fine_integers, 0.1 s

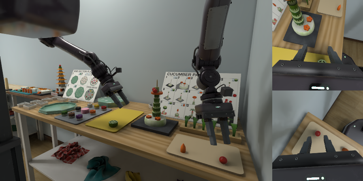R 254 -552 851, -37 -22 -91, -50 87 -1, 36. L 367 -144 904, 0 -65 -76, -100 -1 0, 61. Base. Camera -249 -471 1095, 91 38 -18, 39 -92 0
25368,-55158,85102,7014,-26220,1654,3617,36697,-14374,90411,18210,-18092,6646,6071,0,0,0

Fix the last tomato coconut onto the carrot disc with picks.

25184,-55260,84994,7026,-26225,1650,3617,36668,-14395,90390,18206,-18091,6644,6071,8,-4,3
